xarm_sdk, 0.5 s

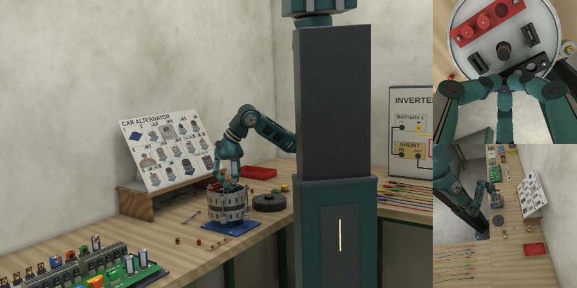R 25 307 160, -1 2 -100, -24 -97 -1, 9, tips 0 -13 152, 10 6 152, -11 7 152. Base. Camera -1363 408 552, 98 -5 -18, -6 -100 -6
arm.set_servo_cartesian([25.2, 306.8, 159.8, -179.2, 0.6, -14.2])
arm.set_gripper_position(50)
arm.move_thumb(0.0, -12.8, 151.9)
arm.move_index(10.4, 6.0, 152.2)
arm.move_middle(-11.4, 6.6, 152.2)
base.move(0.0, 0.0, 0.0)

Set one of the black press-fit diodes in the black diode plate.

arm.set_servo_cartesian([25.1, 307.0, 163.3, -179.2, 0.6, -14.2])
arm.set_gripper_position(90)
arm.move_thumb(0.0, -15.4, 152.1)
arm.move_index(12.9, 7.3, 152.3)
arm.move_middle(-13.6, 8.0, 152.4)
